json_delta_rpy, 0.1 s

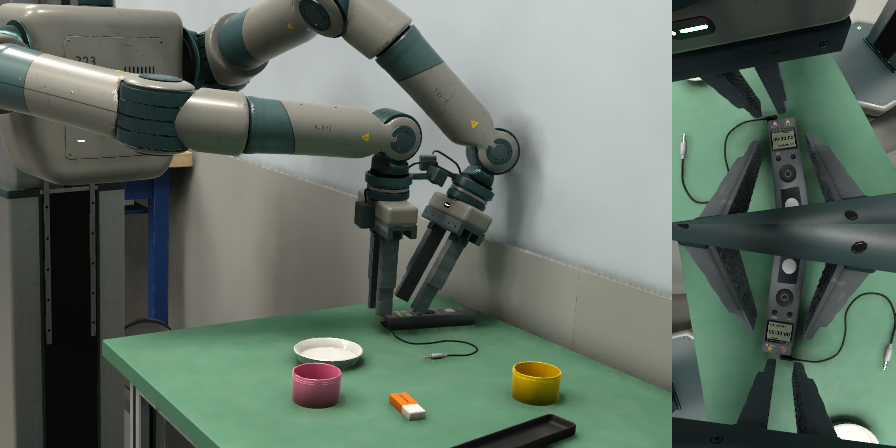R 610 189 43, -4 2 -100, 93 -36 -5, 22. L 619 250 45, -17 -43 -89, -93 36 0, 56. Base. Camera 1657 -797 465, -74 63 -21, 64 77 4

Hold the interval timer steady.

{"right": {"position": {"x": 0.0, "y": -0.2, "z": -5.7}}, "left": {"position": {"x": -0.7, "y": 0.4, "z": -6.2}}}
